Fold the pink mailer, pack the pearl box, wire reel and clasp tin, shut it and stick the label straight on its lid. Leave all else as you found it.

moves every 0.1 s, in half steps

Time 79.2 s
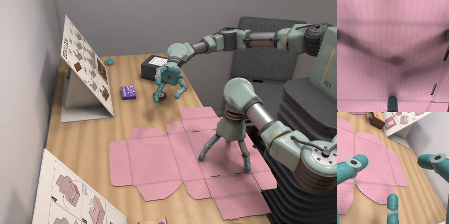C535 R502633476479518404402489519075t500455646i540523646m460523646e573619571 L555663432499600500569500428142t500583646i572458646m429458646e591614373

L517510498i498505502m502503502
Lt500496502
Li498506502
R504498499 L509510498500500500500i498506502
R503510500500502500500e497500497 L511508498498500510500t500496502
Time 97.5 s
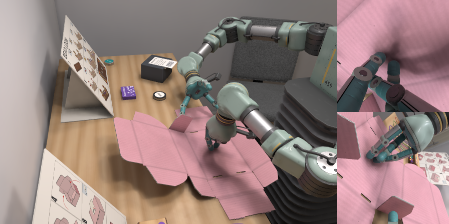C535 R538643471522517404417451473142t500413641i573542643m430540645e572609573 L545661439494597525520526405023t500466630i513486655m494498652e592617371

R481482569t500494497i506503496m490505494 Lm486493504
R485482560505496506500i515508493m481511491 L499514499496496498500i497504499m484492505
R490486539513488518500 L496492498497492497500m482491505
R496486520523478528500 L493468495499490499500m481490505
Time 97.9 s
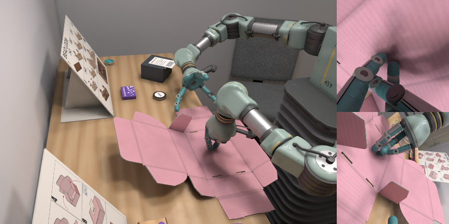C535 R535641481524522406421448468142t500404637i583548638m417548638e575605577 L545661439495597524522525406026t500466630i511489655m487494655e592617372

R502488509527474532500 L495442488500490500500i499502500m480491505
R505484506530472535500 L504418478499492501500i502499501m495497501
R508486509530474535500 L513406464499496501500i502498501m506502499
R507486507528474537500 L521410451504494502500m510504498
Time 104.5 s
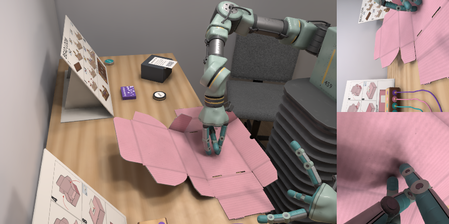C535 R543661439505597476525476406029t500534630i513512656m486508654e555578517 L575639382426514566552573543142t500609627i595445629m405445629e688642337

Ri502501500m498500501
Ri502501500
hold
Ri500500499m499500501
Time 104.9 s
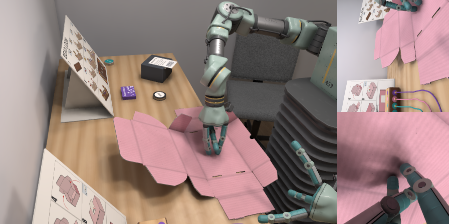C535 R543661439505597475526475407029t500534630i514513655m487507655e554579517 L575639382426514566552573543142t500609627i595445629m405445629e688642337

Ri499500500m497500501 L499498501
Rm496501501 L491504508509508489500
Ri499500500m496501501 L481512518520520474500
Ri500499500m495501501 L472526526523524466500
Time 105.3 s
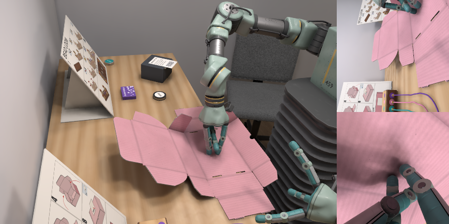C535 R544661439506597475526475407028t500534630i512513655m487507655e554579517 L575640383430515569558569544142t500609627i595445629m405445629e685642337

L469536528520522468500
L470546530512514481500
Rm494502501 L470552530
Ri499499500m493502501 L473542541
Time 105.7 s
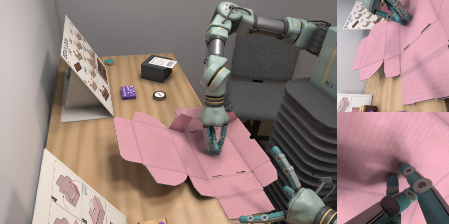C535 R543661439505597475525475407028t500534630i513513655m488507655e554579517 L570646387439517578571555543142t500609627i595445629m405445629e675645337

L475520553
Rm493503501 L473498560502498496500
R503528503m492503501 L469486555506496492500
Rm492503500 L460482539511494485500
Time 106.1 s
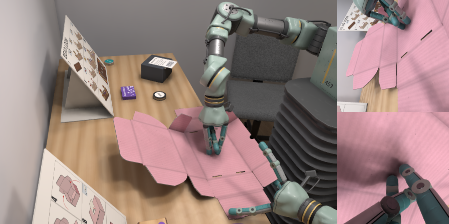C535 R544661439506597475525474407027t500534630i512512655m487506655e554579517 L565650397439517578572553544142t500609627i595445629m405445629e669648339

Rm492504500 L455480525515496481500e447470483
Rm491504500 L450482513517494477500e441432462
Rm492503500 L443490509515496478500e435424462
Rm493502500 L436498510512496481500e429446481
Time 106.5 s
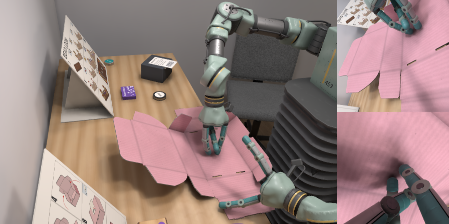C535 R544661439506597475525475407029t500534630i511512655m485508654e554579517 L557647400440517578577540551142t500609627i595445629m405445629e659640335

Ri502499500 L429502514512500484500e422472501
Rm494502501 L428504519512500486500e422486512
Rm495502502 L445502534508502490500e432486511
Ri504499501m496502502 L469500552501504499500e446484509
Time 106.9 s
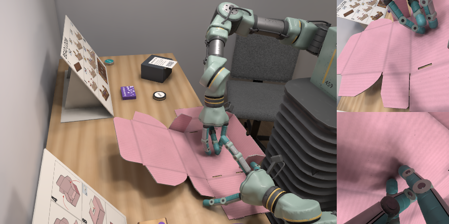C535 R544661439507597475525474407030t500534630i510513655m483508653e554580517 L545647403441517579580530552142t500609627i595445629m406444630e647636335

L497496565495508507500e464482503
Ri504499501m496502503 L520492566491510517500m497501499e482480498
Ri505499501 L538486563485514525500e495476491
Rm496502503 L547482560482516530500m500502501e501474489
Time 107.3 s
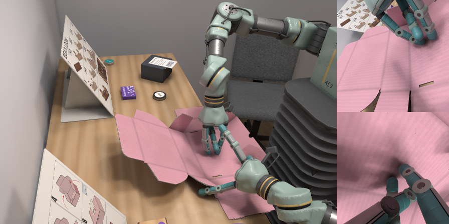C535 R543661439506597475525475407029t500534630i512512655m486507654e554579517 L546647413444517581580539547142t500609627i595445629m402443626e642632335

Rm495502502 L540486558483520529500e489482497
Rm496501502 L526492561486522523500m502502502
Rm494502502 L507498558489524518500t500501499
Rm493502502 L499502555492524515500m503501502
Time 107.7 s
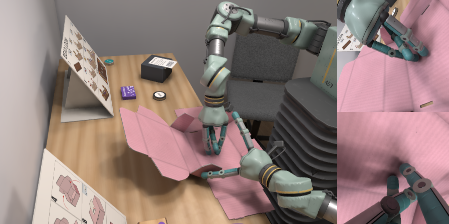C535 R543661439505597475525475407028t500534630i513512655m488507655e554579517 L551645421450517585577553535142t500608628i595445629m402445627e639629335

Rm491504502 L495506548495522513500t500502499
Rm490504502 L496508537498520507500t500502499m503500502
Rm489504502 L497502527503516492500
Ri502499500 L498492521511512474500t500501499
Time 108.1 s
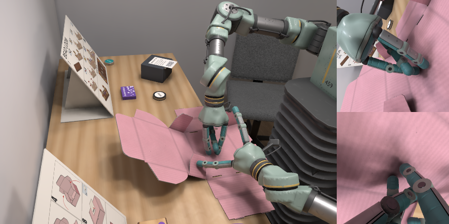C535 R543661439505597475526475407028t500534630i513512655m488507655e554579517 L551646428460518590578559523142t500609627i595445629m405446629e633631338

L496488520516512458500
L495490518519512450500
Ri501498500m488504503 L492496512515512460500
L495500507508508473500m499500500
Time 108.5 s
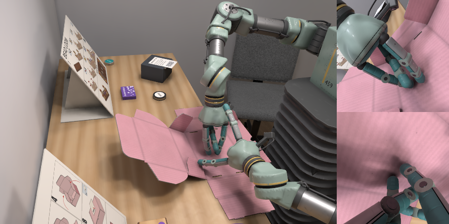C535 R543661439505597475526475407029t500534630i513513655m487507655e554579517 L551644432472517595592534521142t500609627i595445629m406445630e627629341

Ri500498500m488503503 L505492485499500501500m499500499
L517486465493496522500t500500499m499501499
Ri500497500m489503502 L518486448493494528500t500496502i495503504m504503503
Rm488503502 L514494444495498521500t500493505i490506508m509506508
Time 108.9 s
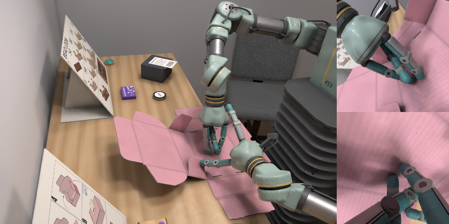C535 R543661439504597475526475407028t500534630i513513655m488507655e554579517 L553642428470518594589540521142t500607628i595446630m407446631e631628338

L505502446497500514500t500491507i487507510m511507509
Rm486504502 L502506449498502510500t500495504i494503505m505503505
Rm485505503 L504508451497502508500t500500501i500500501m499500499
L504508451498502507500t500503498i504498497m495497497
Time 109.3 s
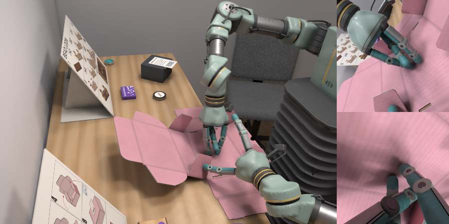C535 R543661439505597475526475407028t500534630i513512655m487507655e554579517 L554643420470517594587546520142t500600634i585451637m416451638e636628336

Rm484505503 L503506465t500504497i505497496m495497496
L499502482t500505496i507496494m493496494
Lt500504497m495497495
Ri501498501 Lt500503498
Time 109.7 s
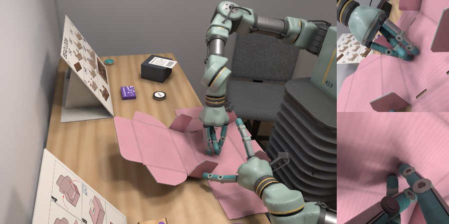C535 R543661439504597475526475407028t500534630i512512655m487507655e554579517 L554644414470517594586548519142t500606630i592447632m408447632e638628335

hold
Rm485504502
R500500500500500500500
Ri500497500m483505502
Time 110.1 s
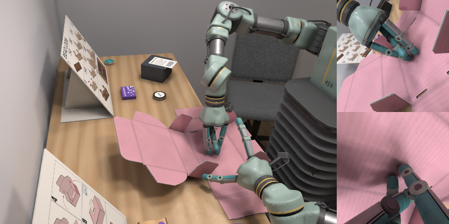C535 R543661439504597475526475407028t500534630i512512656m487507655e554579517 L554644414470517594586548519142t500607629i593446631m406446630e638628335

Rm482506503
R501500501i498498499m487505502
Ri496497499m505499500
R503504506i497498499m512497499
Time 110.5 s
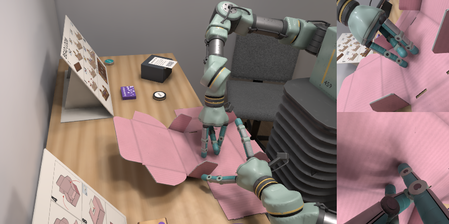C535 R543661438505597475526474407040t500534630i512510656m468513658e554579518 L554644414470517594586548519142t500607629i593446631m406446630e638628335

R504518510503500497500i499500499 L501498504
R505530514504500496500i504502500m507498499 L500500506499500501500
R506530513i506503501
R508530512i507504501m506496499 Li500500499
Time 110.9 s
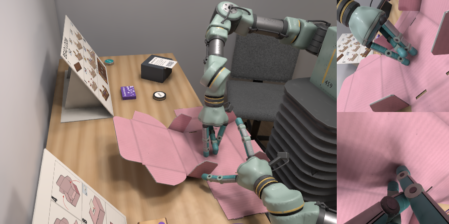C535 R543661439504597474526474407033t500534630i508510655m477514657e554579518 L554644414470517594585548519142t500607629i593446631m406446630e638628335

Ri508502501m507494498
R507530507507498496500i509502501m509492498
Ri510501501m509491497
Ri510501500m509490497
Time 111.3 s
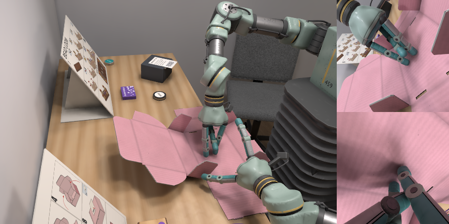C535 R543662439504596474526474407035t500534629i509512655m477516657e554579519 L554644414470517594585549519142t500607629i592447631m406446630e637628335

Ri510501500m510489497
R508530506i511501500m514486495 L499498501
Ri508499499m514486495
Ri508500500m513486494
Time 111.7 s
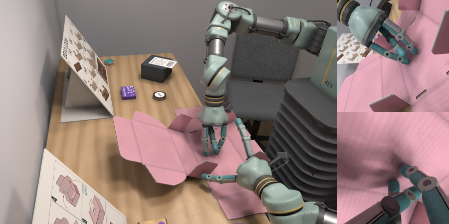C535 R542661439503596474526474407035t500534630i513513653m481513656e554579519 L554644414470517594585549519142t500607629i592447631m406446630e637628335

Ri507500501m513485494 L499498501
Rm513485494
Ri504500502m515483493
Rm516482493 Lt500501499i503498498m499499499
Ri503500502 L501496516500502497500i503498497m498499498
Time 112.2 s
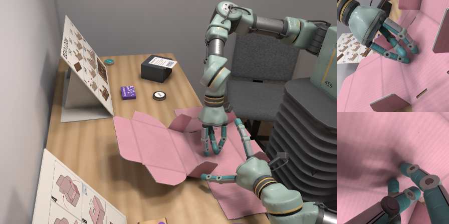C535 R542661439503596474527474407033t500534630i515512653m482511656e554579518 L553644414470517594585549519142t500607629i593447631m406446630e637628335

Rm516483493 L500490538
Ri503501502m512485494 L497486557502504493500t500501499
Ri503501502m512486494 L496486564503502492500
Ri503501502 L493492561503500489500
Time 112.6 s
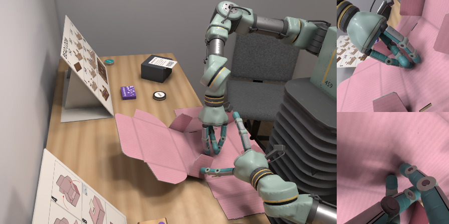C535 R542661439504597474527474407026t500534630i513512654m489504654e554579518 L553643421472518594587546518142t500609627i593446631m405446629e634628337

Ri502500501 L490500558505496487500
Rm507492496 L486506550503496486500
Ri503499501m506494497 L485510543505498482500m499499499
Ri503499501m505496498 L486512532505500482500
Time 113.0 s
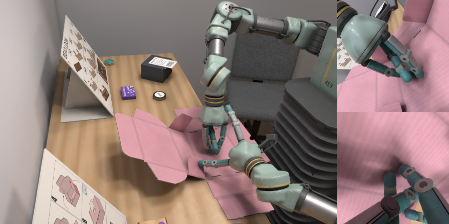C535 R543661439504597475526475407023t500534630i511512655m493499652e554579518 L551643430472518594590538520142t500609627i593446631m405445629e629628340

Rm504497498 L488516522505504479500
Ri504500502m504498499 L491512511505504485500
Ri505500502m502500500 L497508503502502493500m498501499
Ri506500502m501501500 L508496490500500506500
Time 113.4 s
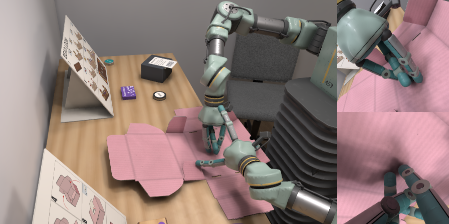C535 R543661439504597475526475407022t500534630i511512655m493499652e554579518 L549645432474518595593530520142t500609627i593446631m406441628e625628341

Rm499503501 L520484474495496521500
R511530506i508501501m497504502 L522480453495496527500m497504500
R511526506i509500501m496505502 L517490436493498525500
R513522505m494505502 L510504428495502518500m499502500
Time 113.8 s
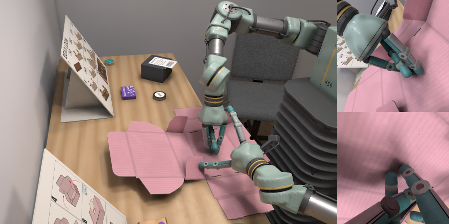C535 R543661440504597475526475407023t500534630i511514655m494501653e554579518 L552643426470518594588543520142t500609627i593446631m403445628e632628337

R510518505i508498502m492507503 L506510427497502514500
R513516505504502496500i509497502m491508503 L507508442498504510500m501499500
R518516505503504497500m490509503 L509504468500504506500m501499500
R524516508503506497500i509497501m490510503 L509500492500506503500m501499500
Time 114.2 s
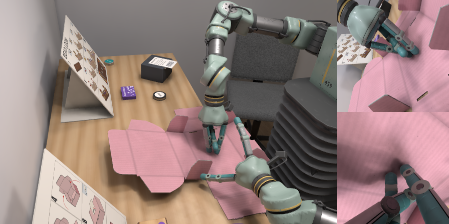C535 R543661440505597476524476406024t500534630i512514656m492501654e555578518 L553644415471517594586549518142t500609627i593446631m404446629e637628335

R527516508502506496500i509497501m491511503 L508498503500506500500
R524520508i511497502m491511502 L507498505
R517528504i509497502m493512502
R513532502m494512501
